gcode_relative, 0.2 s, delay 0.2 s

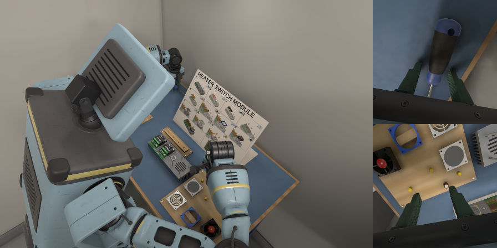R 419 -258 124, 1 0 -100, 6 100 1, 52. L 631 397 8, 1 0 -100, 96 26 1, 48. Base. Camera 79 -554 973, 36 53 -76, 85 -53 4

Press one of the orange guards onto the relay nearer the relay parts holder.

T2 G91 G1 X-5.7 Y-6.2 Z28.7
